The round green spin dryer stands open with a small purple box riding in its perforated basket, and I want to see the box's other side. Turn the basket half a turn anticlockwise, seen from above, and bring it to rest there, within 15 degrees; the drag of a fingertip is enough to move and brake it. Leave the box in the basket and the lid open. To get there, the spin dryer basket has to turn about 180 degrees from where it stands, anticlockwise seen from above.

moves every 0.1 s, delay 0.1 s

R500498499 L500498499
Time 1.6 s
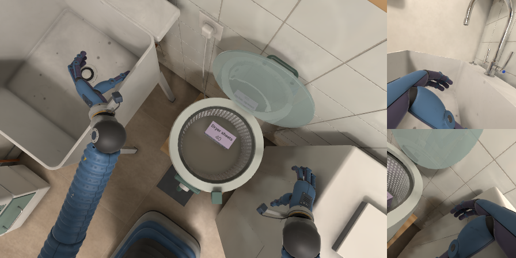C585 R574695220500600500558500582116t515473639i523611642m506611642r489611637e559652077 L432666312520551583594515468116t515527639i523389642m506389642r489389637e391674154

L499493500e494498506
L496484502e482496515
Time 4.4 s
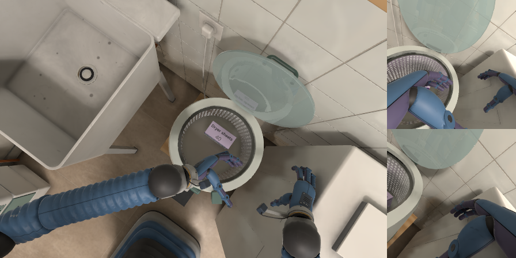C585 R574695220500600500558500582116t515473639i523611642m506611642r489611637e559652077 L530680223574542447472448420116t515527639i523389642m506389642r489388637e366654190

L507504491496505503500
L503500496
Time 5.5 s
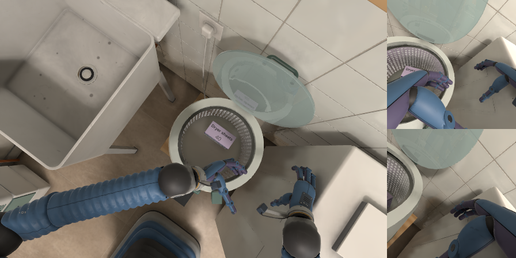C585 R574695220500600500558500582116t515473639i523611642m506611642r489611637e559652077 L533682219569541440469443424116t515527639i523389642m506389642r489388637e371653193

hold
Lt508495502i500496499m500499500
Lt539471504i501482493m500491500r500495499
Lt567433490i502471487m499467495r498480496
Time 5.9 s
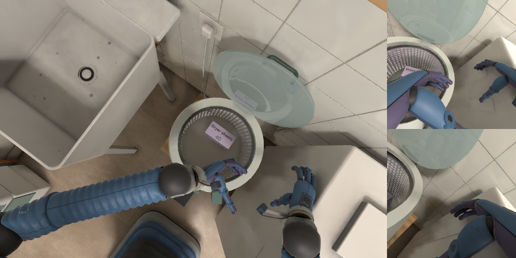C585 R574695220500600500558500582116t515473639i523611642m506611642r489611637e559652077 L533682219569541440469443424116t517526639i523388642m506389642r489388637e371652193

Lt559402465i503462476m499459490r495464487
Lt512394447i502477484m498460481r494465484
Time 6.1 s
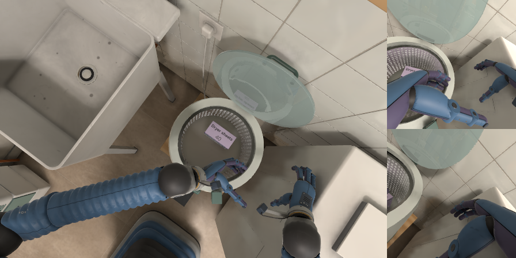C585 R574695220500600500558500582116t515473639i523611642m506611642r489611637e559652077 L533682219569541440469443424099t576477636i525363631m506363640r488372635e371652193

Lt479425458i501488490m499475482r495477485
Lt474464480i501492492m499486487r497488489
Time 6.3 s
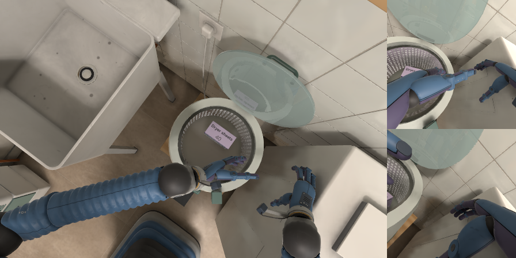C585 R574695220500600500558500582116t515473639i523611642m506611642r489611637e559652077 L533682219569541440469443424058t592418605i526347619m505343631r485351625e371652193

Lt488490495m500494494r499493492
Lt492495498
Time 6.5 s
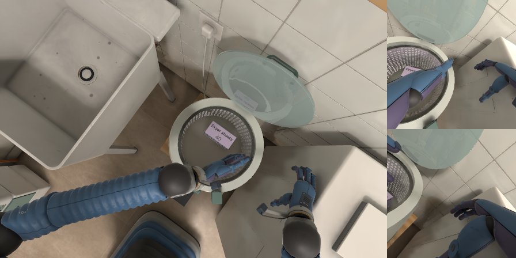C585 R574695220500600500558500582116t515473639i523611642m506611642r489611637e559652077 L533682219569541440469443424033t570385586i527343615m504331620r482341617e371652193

L499504499m500499499
L497512499i500500499
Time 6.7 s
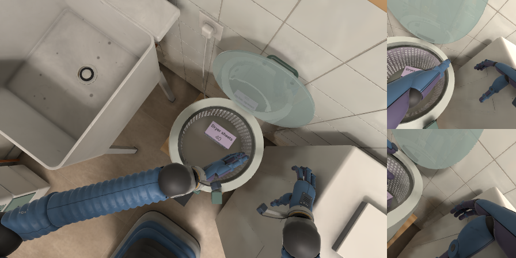C585 R574695220500600500558500582116t515473639i523611642m506611642r489611637e559652077 L533682219569541440469443424033t566382585i527339612m504328618r482338613e371652193

L499522498
L504531497
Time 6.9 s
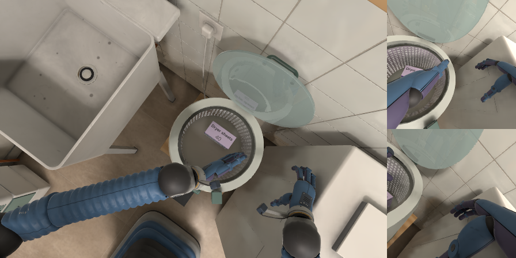C585 R574695220500600500558500582116t515473639i523611642m506611642r489611637e559652077 L532684219569541440469443424031t563380584i527339612m504328617r482338612e371653192

L509534495e513507493
L512532495
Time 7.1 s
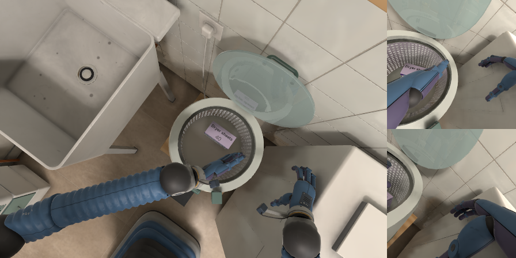C585 R574695220500600500558500582116t515473639i523611642m506611642r489611637e559652077 L533691219569541440469443424031t562380584i527340611m504328617r482338612e372655190

L515525493
L516516492
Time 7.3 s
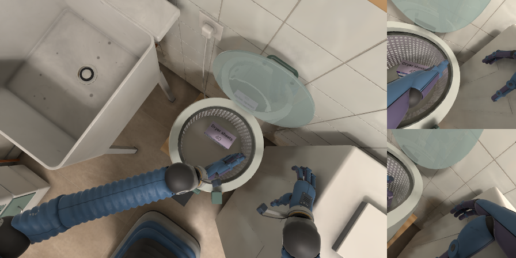C585 R574695220500600500558500582116t515473639i523611642m506611642r489611637e559652077 L535698218569541440469442424031t562380584i527339611m504328617r482338612e375656189

L517508492
L518502493
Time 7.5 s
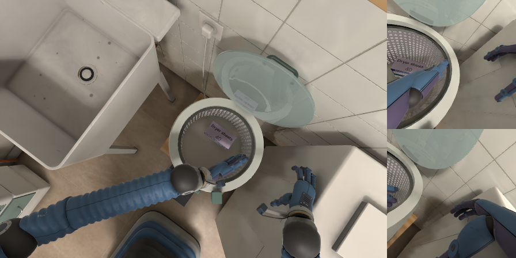C585 R574695220500600500558500582116t515473639i523611642m506611642r489611637e559652077 L540703216569541440469443424031t562380584i527339611m504328617r482338612e381658187

L515499496501499501500i500501501
L511499499501499501500i503502503m500501501
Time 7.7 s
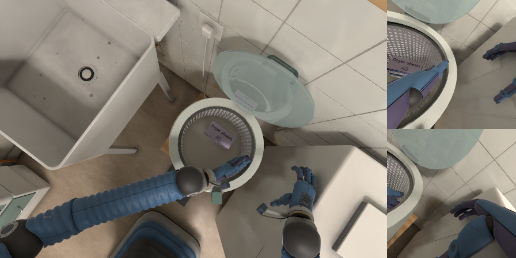C585 R574695220500600500558500582116t515473639i523611642m506611642r489611637e559652077 L542704215569542441470443424033t562380584i524336607m504328617r482338612e382658186

L510500505501499501500i505502503
L512500511501498501500i505503505m501502502
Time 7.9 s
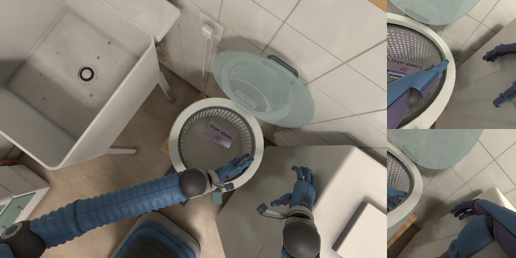C585 R574695220500600500558500582116t515473639i523611642m506611642r489611637e559652077 L544704216570544444473443422034t562380584i524335605m504327616r482338612e384659186

L514500515502497501500i506505507m501502503
L513500517502496502500i506508509m501500501
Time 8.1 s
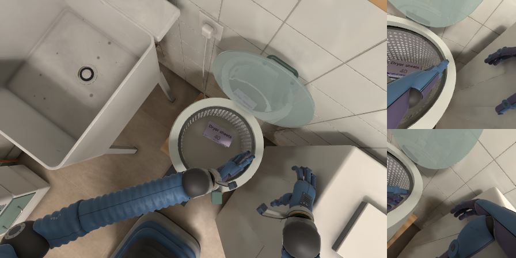C585 R574695220500600500558500582116t515473639i523611642m506611642r489611637e559652077 L547704220572546448477444420033t562380584i523335606m504329618r482338612e388659185

L512499517502496502500i507508509m501501501
L511499517502497501500i508506507m500499499
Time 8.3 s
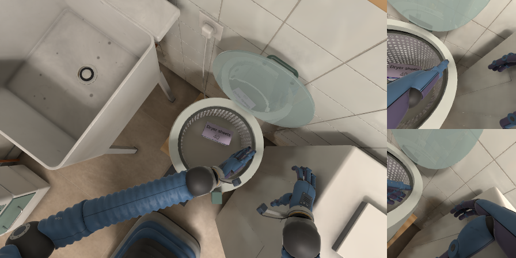C585 R574695220500600500558500582116t515473639i523611642m506611642r489611637e559652077 L549705225573549453484445418032t562380584i523338609m504329619r482338612e391659185

L509499518502497501500i509505505e515494507
L508499519501497501500
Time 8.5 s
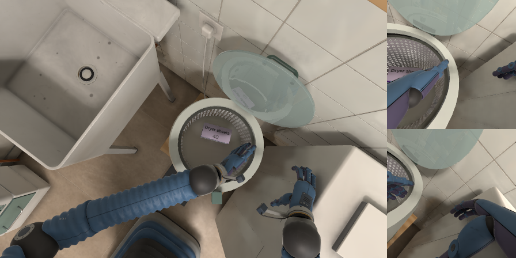C585 R574695220500600500558500582116t515473639i523611642m506611642r489611637e559652077 L550705229575551458489446416031t562380584i522339611m504328618r482338612e394659185

L506499519501497501500i510504503
L505500518502498501500i511502502
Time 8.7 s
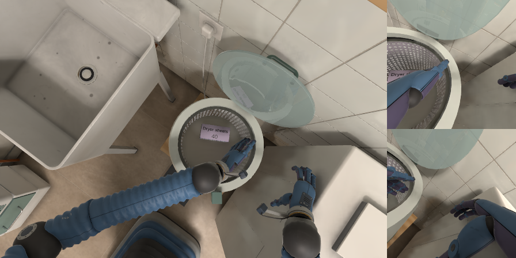C585 R574695220500600500558500582116t515473639i523611642m506611642r489611637e559652077 L551705233576553462495447415030t562380584i522341613m504328618r482338612e396659185

L503500519502498501500i512501501
L502499519502497501500i513500500
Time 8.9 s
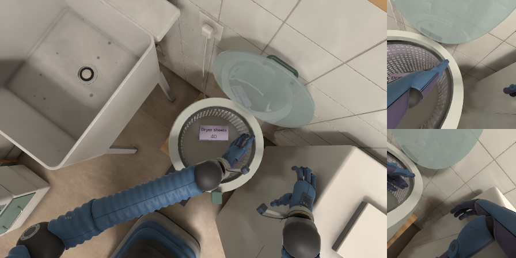C585 R574695220500600500558500582116t515473639i523611642m506611642r489611637e559652077 L551706236576554466499448415030t562380584i522342614m504328618r482338612e397658185

L500498519502497501500i514501500
L499497518502497501500i514500499
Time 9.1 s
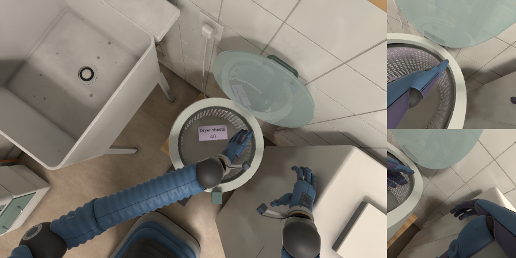C585 R574695220500600500558500582116t515473639i523611642m506611642r489611637e559652077 L551707242577557471506448415030t562380584i523342614m504328618r482338612e399658185

L497497518502496500500i515500499
L496497518502496501500i515497497
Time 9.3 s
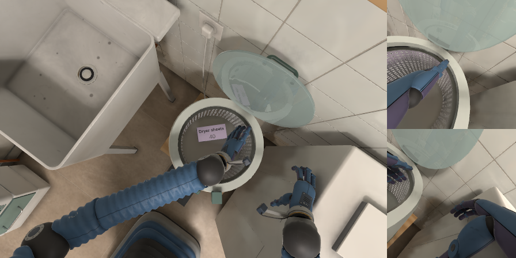C585 R574695220500600500558500582116t515473639i523611642m506611642r489611637e559652077 L550707245578558475511449415029t562380584i524343615m504328618r482338612e400658184

L494497518502496501500i514497497
L494497517502496501500i512498497e501497506
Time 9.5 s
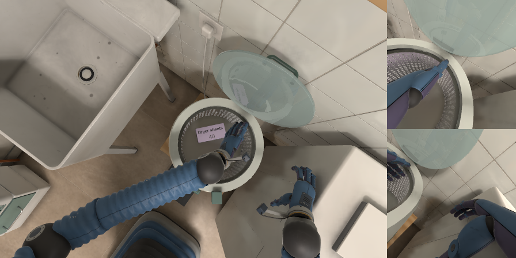C585 R574695220500600500558500582116t515473639i523611642m506611642r489611637e559652077 L549707249578559479516449415030t562380584i528342615m504328618r482338612e401658184

L492498517502495501500i511498497e500497505
L491498517503495501500i511497495
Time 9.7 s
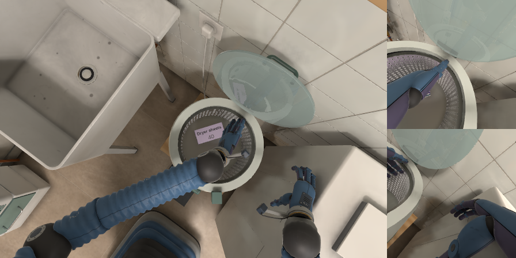C585 R574695220500600500558500582116t515473639i523611642m506611642r489611637e559652077 L547707252578560483521449416029t562380584i528344617m504328618r482338612e401658185

L490498516503495501500i510496494
L490498516502495501500i510494492
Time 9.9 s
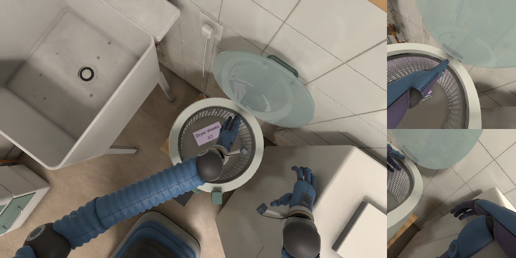C585 R574695220500600500558500582116t515473639i523611642m506611642r489611637e559652077 L546707255578561487525450417028t562380584i529345618m504328618r482338612e401659184

L488497515502494502500i509494492
L487498514502494502500i509493490
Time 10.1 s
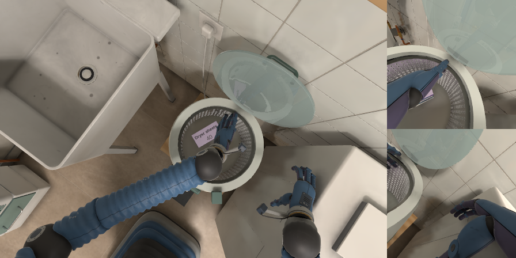C585 R574695220500600500558500582116t515473639i523611642m506611642r489611637e559652077 L544707258578562492531451418028t562380584i528346619m504328618r482338612e401659183

L487498513502494501500i508491489
L486498512502494501500
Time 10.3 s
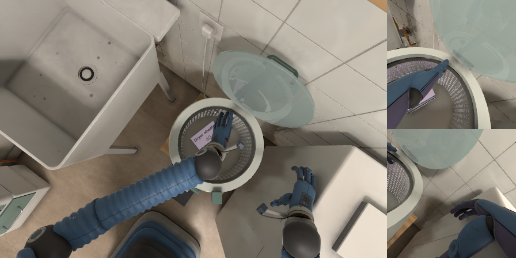C585 R574695220500600500558500582116t515473639i523611642m506611642r489611637e559652077 L541708260577563497537452420027t562380584i529347619m504328618r482338612e401660183

L484498510502494501500i508489486e494500501
L483498510502494501500i507489486m501499499
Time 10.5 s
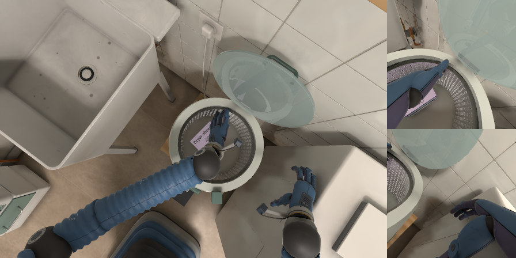C585 R574695220500600500558500582116t515473639i523611642m506611642r489611637e559652077 L539708262577564501542452423027t562380584i529347619m503328618r482338612e400660181

L483498509502493501500i507487484m502499498
L483497508502492502500i506486484
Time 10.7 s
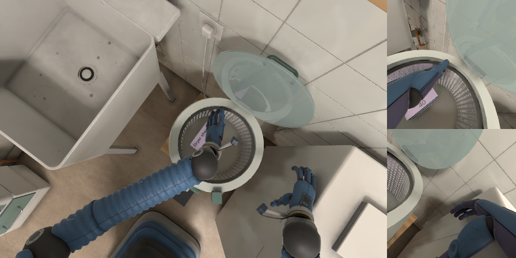C585 R574695220500600500558500582116t515473639i523611642m506611642r489611637e559652077 L535708263576564506546452425027t562380584i529347617m502329619r482338612e399661181

L482498507502493502500i506486484m504497497
L482498505502493502500i506486483m504498498
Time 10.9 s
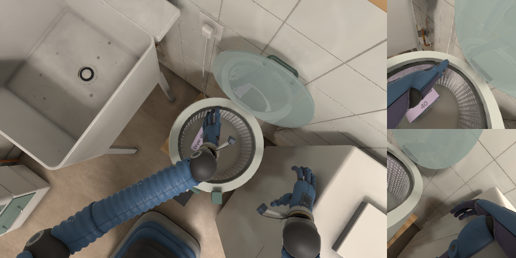C585 R574695220500600500558500582116t515473639i523611642m506611642r489611637e559652077 L533708264575565511552452429027t562380584i529346616m502330619r482338612e399662179

L481498505502492502500i506486483m505497497
L481498504502492502500m505496495
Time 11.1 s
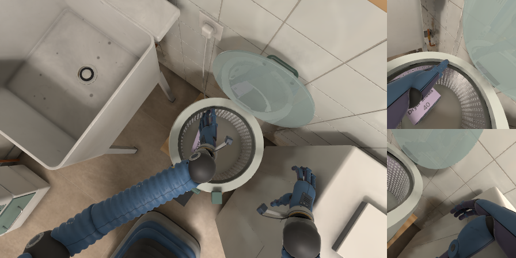C585 R574695220500600500558500582116t515473639i523611642m506611642r489611637e559652077 L530708265574566515556453432028t562380584i528344615m502330620r482338612e398663177

L481498502503492502500i505486482m506495494
L481499501503492502500i505486482e493504495
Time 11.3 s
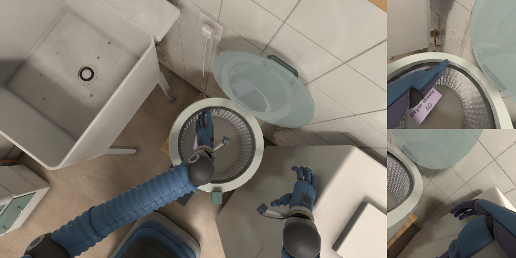C585 R574695220500600500558500582116t515473639i523611642m506611642r489611637e559652077 L527708264572566520561453436028t562380584i528344615m502331620r482338612e398664175

L481498500503491502500i505486482m507494494e494504495
L481498499503491502500i504485482m507494493
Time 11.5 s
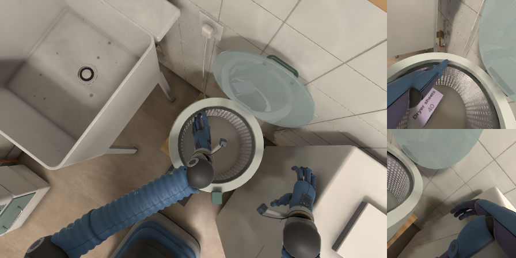C585 R574695220500600500558500582116t515473639i523611642m506611642r489611637e559652077 L524708264571566525565453440028t562380584i528343614m502331621r482338612e397665173

L482498498503491502500m507492491
L483498497502491503500m508493491
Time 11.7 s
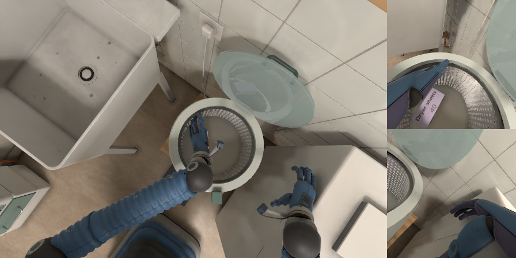C585 R574695220500600500558500582116t515473639i523611642m506611642r489611637e559652077 L522708263569566530569453445028t562380584i528343614m502332622r482338612e396667171

L484499495502490503500i504485480m507491489
L484499494503490503500i503485480m507491489
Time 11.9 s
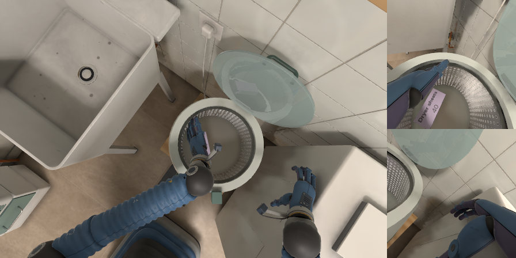C585 R574695220500600500558500582116t515473639i523611642m506611642r489611637e559652077 L520708261567566534572453450028t562380584i528342614m503332622r482338612e397668168

L485499493503489503500i502485479m506490488
L485498493502489504500i502486480m505489487e503503492
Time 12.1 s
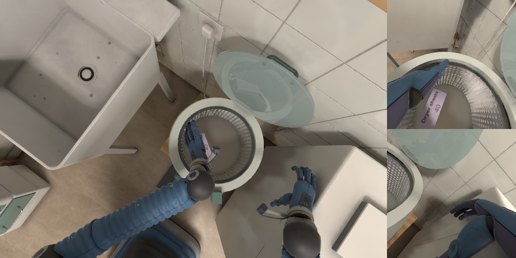C585 R574695220500600500558500582116t515473639i523611642m506611642r489611637e559652077 L518709259563566540577453456028t562380584i529341614m505332622r482338612e398670164

L486499493502490504500i501487481m505488485e503502494
L488499494503491504500i501487481m505488485
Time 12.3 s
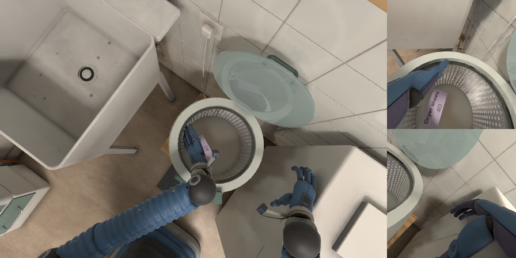C585 R574695220500600500558500582116t515473639i523611642m506611642r489611637e559652077 L517709257561566543579453460029t562380584i529340613m505332622r482338612e398670163

L489499496502493504500i501486479m505489486
L489498499502495504500i500486479m505488485
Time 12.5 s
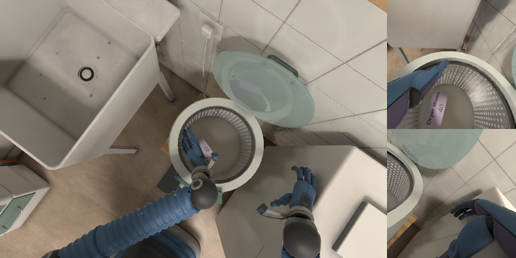C585 R574695220500600500558500582116t515473639i523611642m506611642r489611637e559652077 L516709256559566547581454464029t562380584i529340612m505332622r482338612e399671161

L489498501m505488484
L489499502501498504500
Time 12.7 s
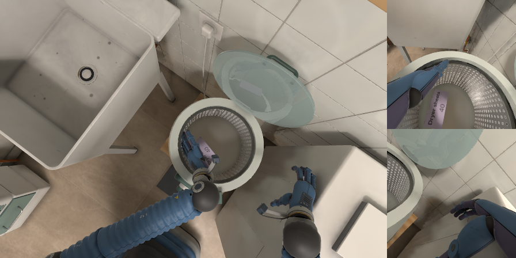C585 R574695220500600500558500582116t515473639i523611642m506611642r489611637e559652077 L516709255557566549582454467030t562380584i527339611m505331622r482338612e400671159

Lm505487483
Li502487480m504486482
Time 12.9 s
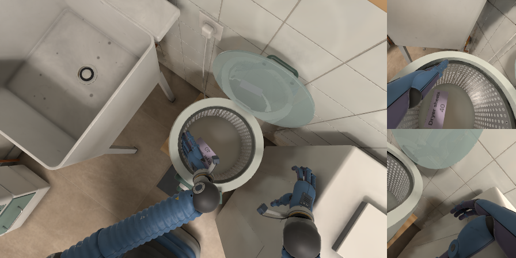C585 R574695220500600500558500582116t515473639i523611642m506611642r489611637e559652077 L516709254557566549582454467030t562380584i527339611m505332622r482338612e400671159

Lm504485481
L496497501m504485480
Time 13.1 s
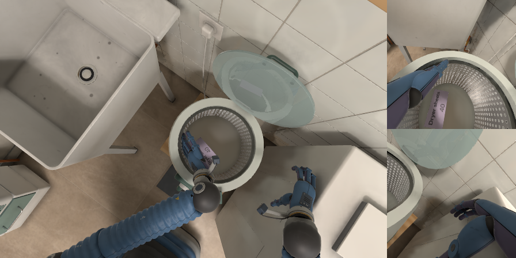C585 R574695219500600500558500582116t515473639i523611642m506611642r489611637e559652077 L516709254557566549582454467030t562380584i527339610m505331621r482338612e400671159

L508494497i502487482m504485479
L511487494502500504500i503488482m504487480
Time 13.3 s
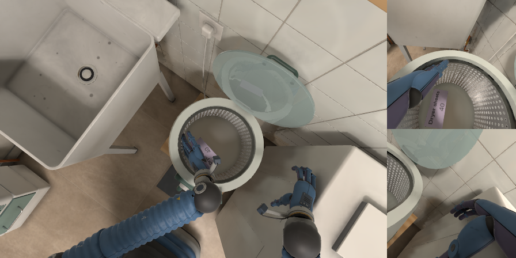C585 R574695219500600500558500582116t515473639i523611642m506611642r489611637e559652077 L518709254557566549582454467034t562380584i526335605m505327616r482338612e401671159

R499498500 L508480492503503503500i503494490m503491486e505497505
L505472488504506501500i502496493m501496494e494499505
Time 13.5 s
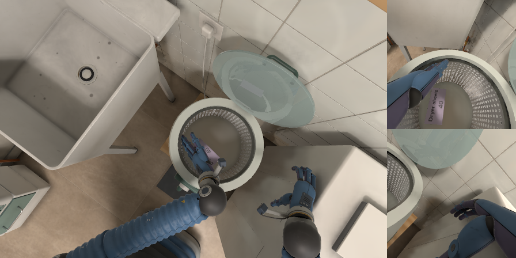C585 R574695219500600500558500582116t515473639i523611642m506611642r489611637e559652077 L520706253557566550582455466042t562380584i528328594m507319605r482338612e404671159

L504464483505509500500i500502503m500499499e488500504
R498498500 L504459478505511499500i498509514m498504507e484501502
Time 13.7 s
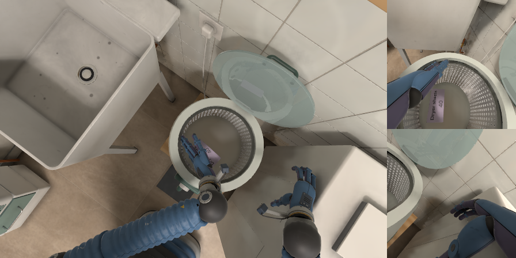C585 R574695219500600500558500582116t515473639i523611642m506611642r489611637e559652077 L522697249560564548580456458043t562380584i529327594m508317602r482338612e401671160

L503457475506512498500i498511516m497509513e481501502
L500459473506512497500i499507509m497509513e479502501
